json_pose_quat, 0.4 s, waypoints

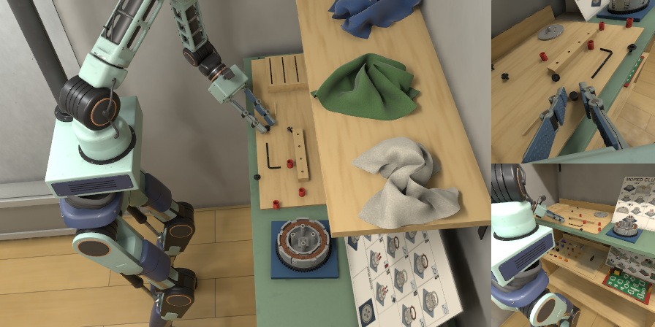R 440 131 891, 59 -59 -55, -71 -71 0, 27. Base. Camera 413 -1010 2109, -2 63 -77, 99 -8 -9
{"arm": {"position": [0.440, 0.131, 0.891], "rotation": [0.183, 0.812, -0.338, 0.439], "gripper": 0.027}, "base": [0.000, 0.000, 0.000]}

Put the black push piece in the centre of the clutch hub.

{"arm": {"position": [0.442, 0.130, 0.895], "rotation": [0.158, 0.845, -0.372, 0.349]}}
